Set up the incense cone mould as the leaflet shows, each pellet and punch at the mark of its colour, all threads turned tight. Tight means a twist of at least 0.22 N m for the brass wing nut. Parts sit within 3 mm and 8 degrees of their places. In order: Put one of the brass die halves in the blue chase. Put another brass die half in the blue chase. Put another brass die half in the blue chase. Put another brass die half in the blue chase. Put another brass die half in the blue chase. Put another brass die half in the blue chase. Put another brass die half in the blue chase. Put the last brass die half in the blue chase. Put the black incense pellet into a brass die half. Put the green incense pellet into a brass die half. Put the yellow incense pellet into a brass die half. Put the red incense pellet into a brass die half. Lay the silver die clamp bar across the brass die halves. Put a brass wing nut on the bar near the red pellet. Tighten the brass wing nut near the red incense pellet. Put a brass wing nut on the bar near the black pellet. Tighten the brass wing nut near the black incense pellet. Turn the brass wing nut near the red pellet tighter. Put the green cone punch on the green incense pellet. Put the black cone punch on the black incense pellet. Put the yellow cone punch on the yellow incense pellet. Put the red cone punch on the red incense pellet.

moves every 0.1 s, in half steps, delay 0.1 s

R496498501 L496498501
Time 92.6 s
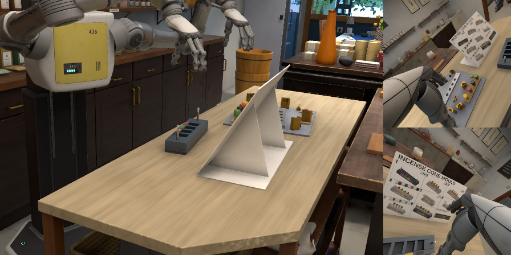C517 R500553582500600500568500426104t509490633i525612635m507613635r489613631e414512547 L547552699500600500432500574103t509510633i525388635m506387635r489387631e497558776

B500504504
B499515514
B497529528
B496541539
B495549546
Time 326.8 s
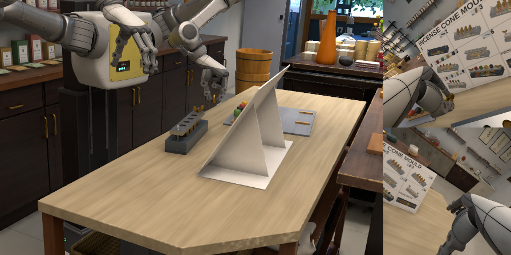C517 R466544521500600500581500442104t509490633i525612635m506613635r489613631e362510552 L521585606500600501400500510004t516465634i517436635m507452568r489453560e539495676

L425498399497500499500t500491497
L423496400t500491497
L425500403t500491497
L432508410t500490497
L449518433497500499500t500490497
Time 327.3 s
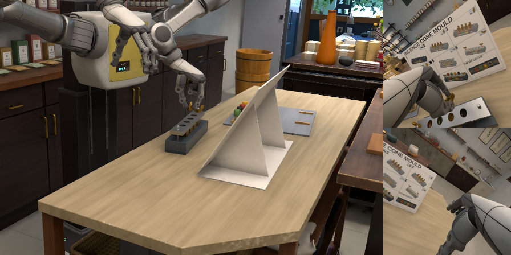C517 R466544520500600500581500442104t509490633i525612635m506613635r489613631e363510552 L501586579500600501400500509004t516465634i518436635m507452568r489453560e519502653

L473530463t500490497e473552465
L492530488t500490497e500550481
Lt500490497
L502502503t500494498i500506498
L499498503t500497499i500503499m500500501r500501501
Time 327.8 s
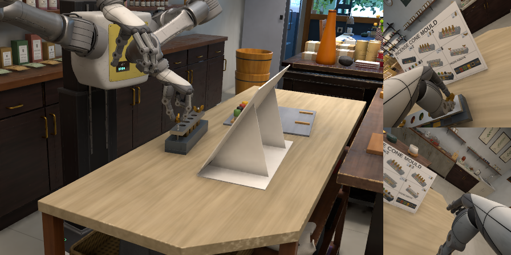C517 R467544521500600500581500442104t509490633i525612635m506613635r489613631e363510552 L494592569500600500400500509004t516465634i518436635m507452568r489453560e512512645

Lt500497499m500501503r500501502
Lt500496499r500501503
Lt500496499m500500503
L503496505
hold
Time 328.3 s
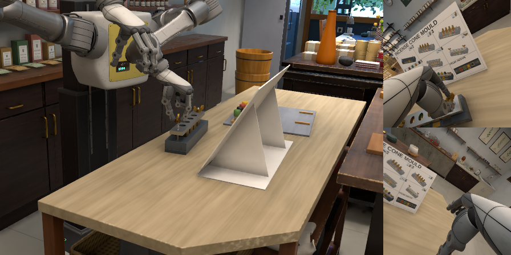C517 R466544520500600500581500442104t509490633i525612635m506613635r489613631e363510552 L494592569500600500400500509005t516465634i517435635m507452571r489455563e512512645

hold
L498498504
hold
hold
hold
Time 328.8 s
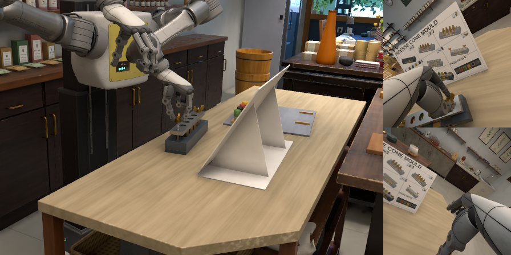C517 R467544521500600500581500442104t509490633i525612635m506613635r489613631e363510552 L494592570500600500400500509005t516465634i517435635m507452572r489455563e512512645

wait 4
L499502503
L497506502502500499500
L497510502
L499510503
L499510503
L499508503499500498500
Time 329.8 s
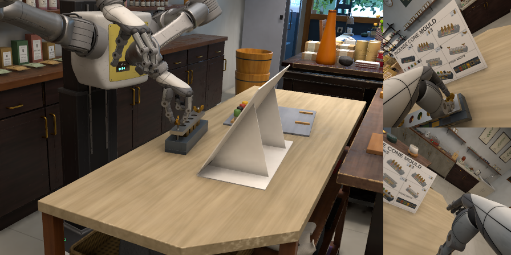C517 R466544520500600500581500442104t509490633i525612635m506613635r489613631e363510552 L494594569501600501400501509005t516465634i517435635m507452572r489455563e511514644

L499510503
L499510503
L499508503
hold
hold
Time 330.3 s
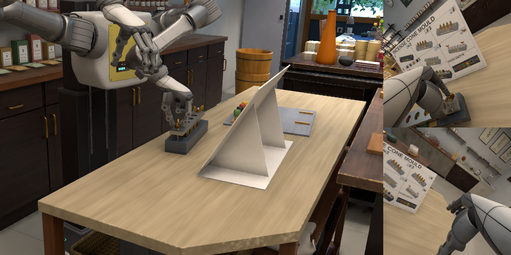C517 R467544521500600500581500442104t509490633i525612635m506613635r489613631e363510552 L494597569502600500400502509005t516465633i517435635m507452572r489455563e511515644

Lt500497500r500501501
Li500505499
Lt499498500r500500501
Lt500498499
L499496506t500497499i501506498
L497496507t500496499i501507498r500500499
Lt500495499i501508498m500500499
Lt500494498i501509497m500500498r500499498
Lt500493498i502511496m500500497r500499498
Lt500493498r500499498
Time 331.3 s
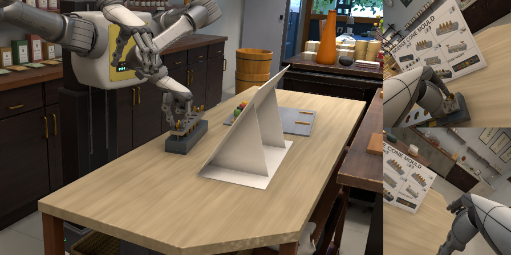C517 R467544520500600500581500442104t509490633i525612635m506613635r489613631e363510552 L494597569502600500400502509004t516464634i517435636m507452571r489455563e511515644

Lt500493498r500499498
Lt500493498m500499499
Lt500493498
Lt500493498
L499498503t500493498i501512496
Lt500493498
Lt500493498
L499496506t500492498
Lt500495499i501507498
Lt500499500i500502500
Lt500501500i500499500
hold
Li500500499
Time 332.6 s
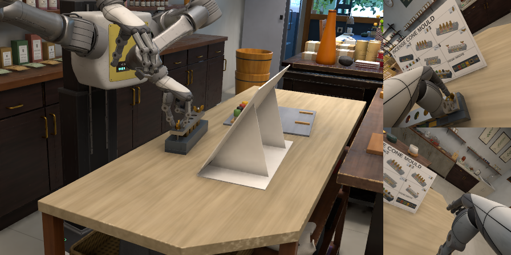C517 R466544521500600500581500442104t509490633i525612635m506613635r489613631e363510552 L494597569502600500400501509006t516465634i517434636m507451568r489453560e511515644

Lt500501500i500500499
L499498503t499504500i499497500
Lt498509500i499492500m500502503r500502504
Lt498511500i499488500m500501504r500503507
Lt498512500i500488500m500501508r500503507
Lr500501506
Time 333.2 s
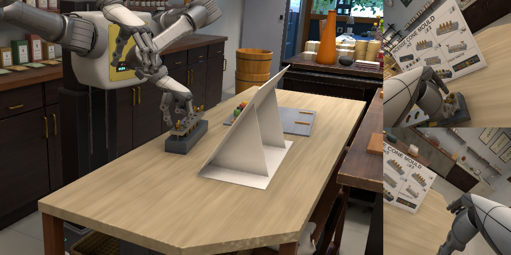C517 R466544521500600500581500442104t509490633i525612635m506613635r489613631e363510552 L494597569502600500400501509021t514475634i516423635m507452571r489456566e511515644

Lm499500506r500500504
Lm499500504
hold
Lm500500502r500500501e501512497
Le512534497
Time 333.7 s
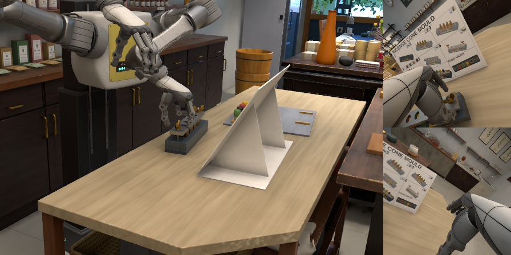C517 R467544521500600500581500442104t509490633i525612635m506613635r489613631e363510552 L494597569502600500400501509029t513481634i516418635m506453579r489456571e511515644

Le522556497
Le526568500
L498500504e518566498
L487494506498500501500e502530496
L477488508e493502497
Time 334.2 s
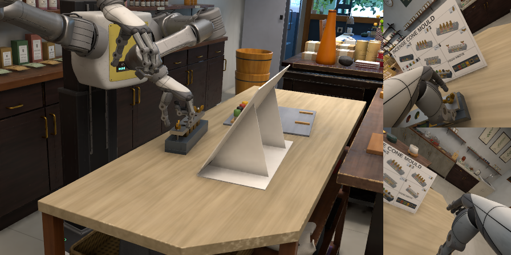C517 R467544521500600500581500442104t509490633i525612635m506613635r489613631e363510552 L494597570501600501400501509030t513481634i516418635m506453580r489456571e517527644

L475488497498500501500e478494488
L477494484
L475498480
L470498486
L467498500e477518486
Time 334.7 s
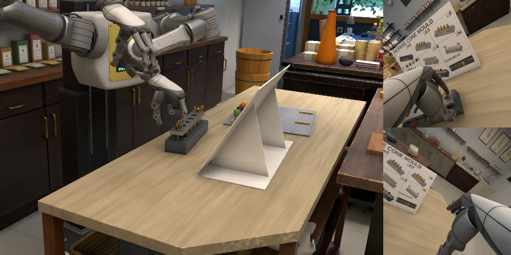C517 R467544520500600500581500442104t509490633i525612635m506613635r489613631e363510552 L487595567501600500400501509031t513481634i516415635m506453580r489456571e512527642

L465498513i500504500
L471498526i500505500e493494497
L481498534i500506500e499474503
L496498538i500506500e514490507
L510498537
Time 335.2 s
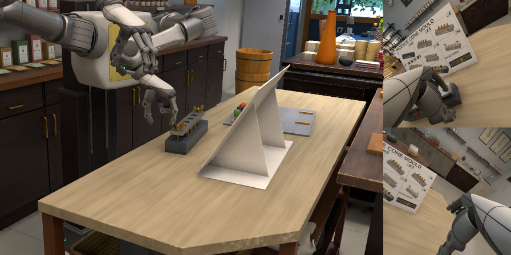C517 R466544520500600500581500442104t509490633i525612635m506613635r489613631e363510552 L481595571501600499400501509029t513481634i517418636m506453580r489456571e510526641

L523500528
L532500520
L533500507i499497500
L533498495i499495500
L527498483i499494500
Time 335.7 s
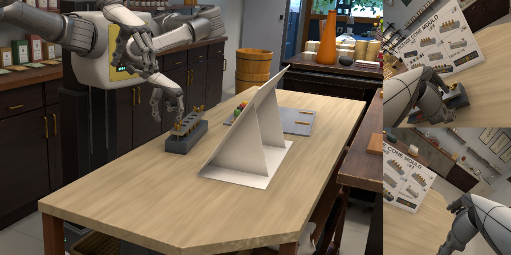C517 R466544521500600500581500442104t509490633i525612635m506613635r489613631e363510552 L487595575501600499400501509026t513481634i517424635m506453580r489456571e517526644

L519500474i499493500
L504500469i499493500
L492498469i500495500
L479498475
L470498484
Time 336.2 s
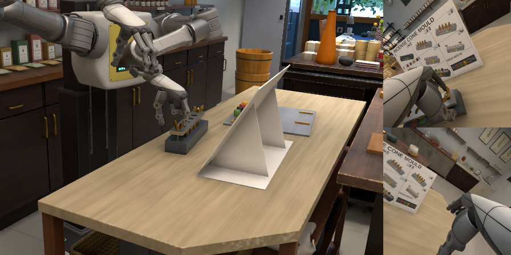C517 R467544521500600500581500442104t509490633i525612635m506613635r489613631e363510552 L489596568500600500400500508032t513481634i515413635m507453580r489456571e514528643

L466498498i501503500
L466498510i501505500
L471498521i501507500
L479498530i501508500e501490502
L491498537i501509500e506476506
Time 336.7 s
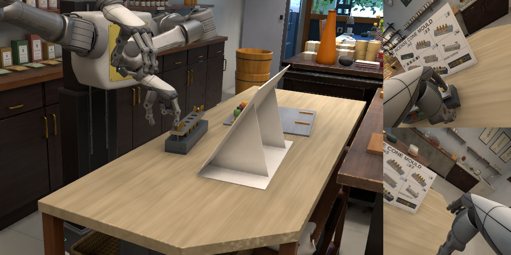C517 R467544520500600500581500442104t509490633i525612635m506613635r489613631e363510552 L482596568501600500400501509032t513481634i516413635m506453580r489456571e510529640

L506498539i500506500e512464511
L519498533e513462513
L530498524e515474512
L533498510i499498500
L532498498i498496500
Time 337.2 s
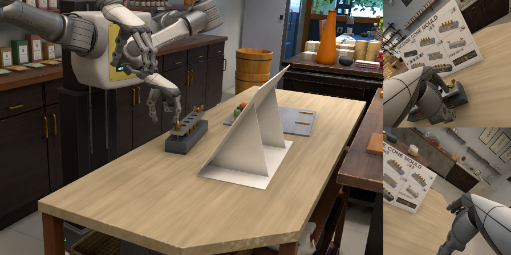C517 R466544521500600500581500442104t509490633i525612635m506613635r489613631e363510552 L485596575501600499400501509026t513481634i517424635m506453580r489456571e513520644

L529498486i498495500
L522500476i499493500
L509500470i499492501
L495498467i500493501
L481498471e471524481
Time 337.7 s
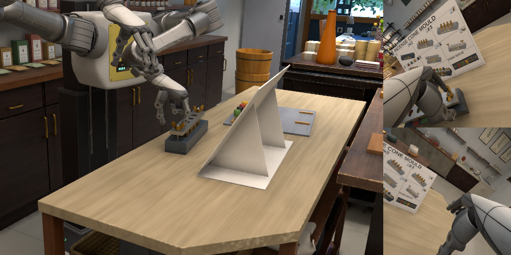C517 R467544521500600500581500442104t509490633i525612635m506613635r489613631e363510552 L490596570500600500400500509030t513481634i515416635m507453580r489456571e514521644

L472498480e476538482
L466500496i501503500e488542489
L467500507i502505500e492540491
L468498521i502507499e495514496
L475498528i501508499e497494499
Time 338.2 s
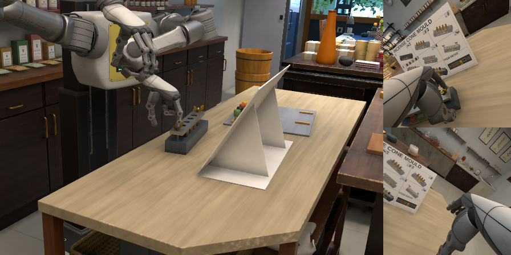C517 R467544520500600500581500442104t509490633i525612635m506613635r489613631e363510552 L483596567500600500400500509033t513481634i516411636m506453580r489456571e510529641

L488498536i500508499e506476506
L501498538i499506500e508466509
L516498532e510458512
L525498527e515474512
L518498517i499498500e512492507
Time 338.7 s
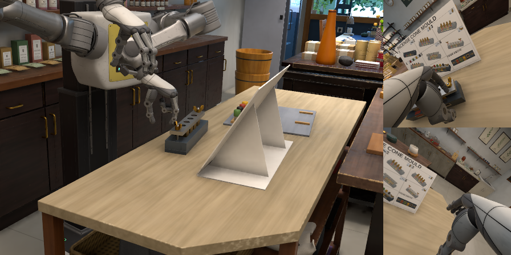C517 R466544521500600500581500442104t509490633i525612635m506613635r489613631e363510552 L483596574501600499400501509027t513481634i517422635m506453580r489456571e512522643

hold
Li498495500
Li498495500
Li498494500
Li499494501e507522500
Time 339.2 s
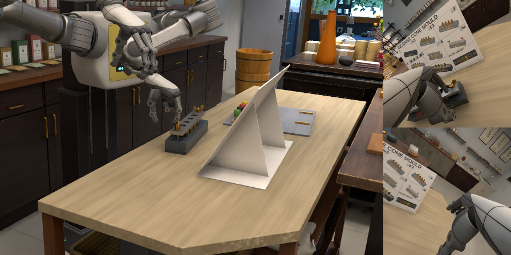C517 R466544520500600500581500442104t509490633i525612635m506613635r489613631e363510552 L484596575501600500400501509028t513481634i516421635m507453580r489456571e514521644

Le511540498
L504500502i500495501e513552498
L514500500e513536501
L525500498
L528500489i500497500
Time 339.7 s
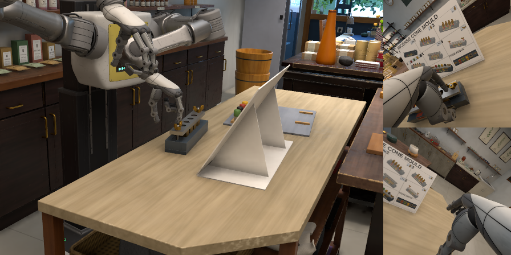C517 R467544521500600500581500442104t509490633i525612635m506613635r489613631e363510552 L486596575501600500400501509029t513481634i516418636m507453580r489456571e517528644

L525498479
L515498471
L501498468
L484498472i500499499
L474498479i501501499
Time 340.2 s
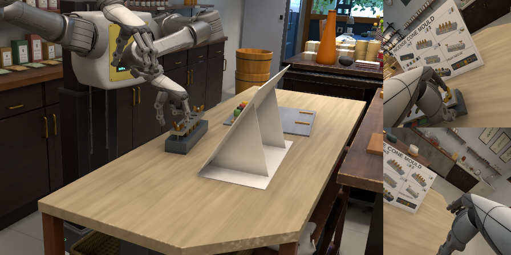C517 R467544521500600500581500442104t509490633i525612635m506613635r489613631e363510552 L490596569500600500400500509031t513481634i515414636m507453580r489456571e515529643

L467498490
L465498501i501505500
L468498516i501507500
L474498526i501508500
L486498533i501508500e505484504
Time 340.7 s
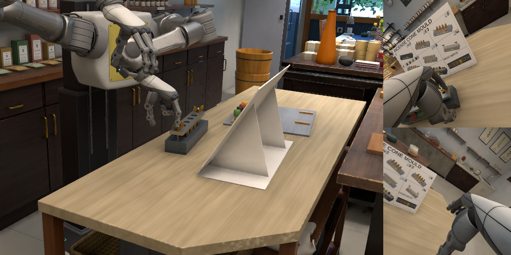C517 R467544520500600500581500442104t509490633i525612635m506613635r489613631e363510552 L482596568501600500400501509032t513481634i516413635m506453580r489456571e510530640

L496500538i500507500e514492507
L511498536e524502511
L522500531
L533498517i499499500
L533500507i498497500
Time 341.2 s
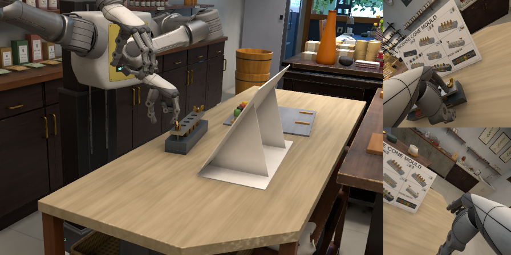C517 R466544521500600500581500442104t509490633i525612635m506613635r489613631e363510552 L484596575501600499400501509027t513481634i517423635m506453580r489456571e515529643

L531498492i498495500
L526500481i498493500
L518498472i499492500
L505498468i499492501
L490498470i500494501
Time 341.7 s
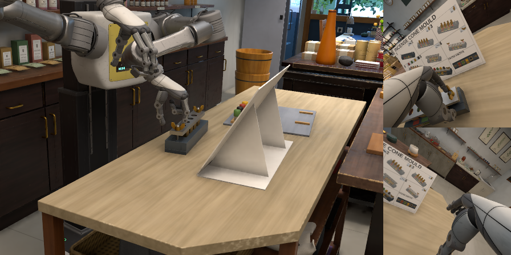C517 R467544521500600500581500442104t509490633i525612635m506613635r489613631e363510552 L490596571500600500400500509029t513481634i515418635m507453580r489456571e517529644

L478498476
L468498487i502501500
L466498496i502504500
L477492501i502507500e486510493
L489484502i502510500e496510498
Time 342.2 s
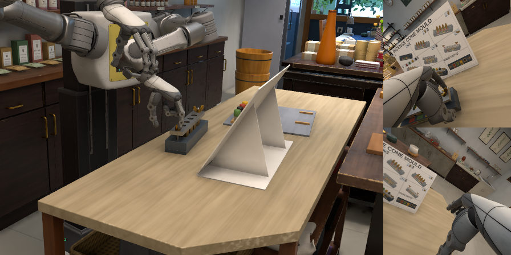C517 R467544521500600500581500442104t509490633i525612635m506613635r489613631e363510552 L485596566501600500400501509035t513481634i515408636m506453580r489456571e510530641

L497472502i502513499e497494499
L496462505i501515499e493468500
L496470505500500500500i501514499e494472502
Li500502500e496488501
Li499497500
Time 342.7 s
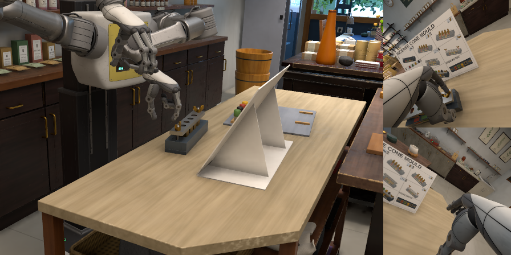C517 R466544521500600500581500442104t509490633i525612635m506613635r489613631e362510552 L484590566500600500400500509027t513481634i517423635m506453580r489456571e510527641

L502498503i499495500
hold
hold
L501494504500510500500t501497500i500503500e498482501
L503490505500520500500t501494500i500506500e505464508
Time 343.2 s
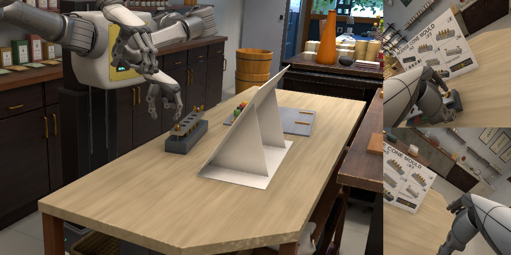C517 R466544521500600500581500442104t509490633i525612635m506613635r489613631e363510552 L484590566500600500400500509029t513481634i517418635m506453580r489456571e510526641

L507486507500532500500t502491500i500509500e523470516
L511488510500540500500t502489500i500510500e540482524
L515490512498546501500t500497500i500503500e550488529
L516494513498550501500t501487497i502513497m500500497r500500498e552490533
L516496513500552500500t500501500i500501500m500501500r500501500
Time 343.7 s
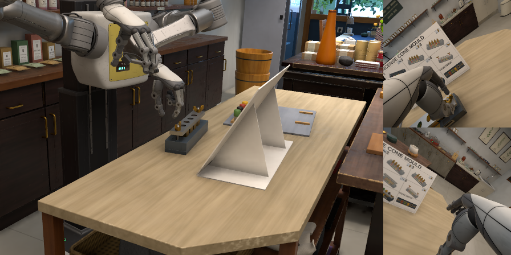C517 R467544521500600500581500442104t509490633i525612635m506613635r489613631e363510552 L487588568500600500409501542013t515470634i517428635m507453580r489456571e517519646

L517496511501554502500t500499501i499501501m500500501r500500501
L517498511501554502500t500497500i500502500m500500501r500500501
L518500512498552501500t501481494i502518494m500500497r500499497e558520541
L516500513498548501500t500501500i500499500m500500501r500500499e555524541
L516500513499542503500i499493502m500500501r500500501
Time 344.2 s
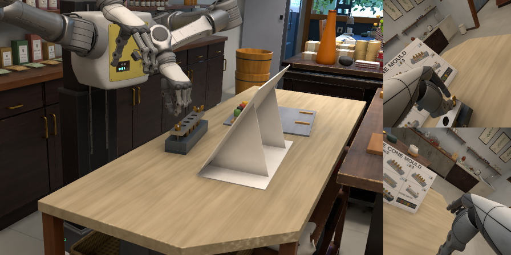C517 R467544521500600500581500442104t509490633i525612635m506613635r489613631e363510552 L491588570501600500439501579000t518457631i518442632m507453578r489456570e532519656

L515506512501530502500
L513510508500518500500i499497501
L506508506
L503502505498502501500
hold
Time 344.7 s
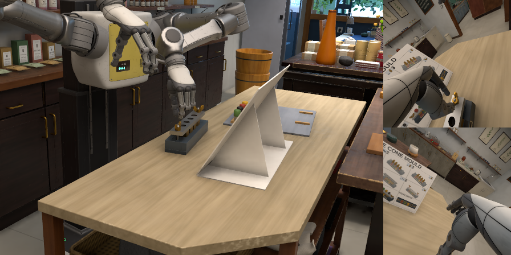C517 R467544520500600500581500442104t509490633i525612635m506613635r489613631e362510552 L494590572501600500455500589009t516468634i517431635m507453580r489456571e540522663

hold
hold
hold
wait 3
L499504496500492500500
L499512491500484500500
